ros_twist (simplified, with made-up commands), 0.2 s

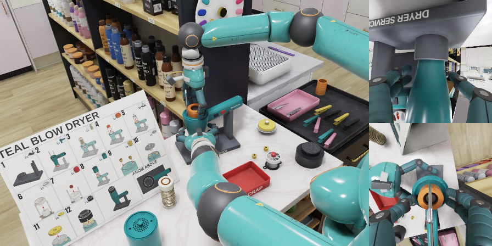R 571 -316 175, 1 0 -100, 74 -67 1, 59, tips 0 -38 145, 12 38 147, -12 38 147. L 571 -312 85, 50 -80 -34, 85 53 1, 74, tips 0 46 145, 12 -45 146, -12 -46 147. Base. Camera 197 410 735, 40 -69 -60, -89 -45 -8

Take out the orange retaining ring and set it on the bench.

right_twist: {linear: {x: 0.000, y: 0.000, z: 0.000}, angular: {x: 0.00, y: 0.00, z: 0.00}}
right_gripper: {position: 0.047}
right_thumb: {thumb_x: 0.000, thumb_y: 0.039, thumb_z: 0.005}
right_index: {index_x: 0.000, index_y: -0.044, index_z: 0.000}
right_middle: {middle_x: 0.000, middle_y: -0.043, middle_z: 0.002}
left_twist: {linear: {x: 0.000, y: 0.000, z: 0.000}, angular: {x: 0.00, y: 0.00, z: 0.00}}
left_gripper: {position: 0.062}
left_thumb: {thumb_x: 0.000, thumb_y: -0.046, thumb_z: 0.000}
left_index: {index_x: 0.000, index_y: 0.048, index_z: 0.000}
left_middle: {middle_x: 0.000, middle_y: 0.042, middle_z: 0.000}
cmd_vel: {linear: {x: 0.000, y: 0.000}, angular: {z: 0.00}}
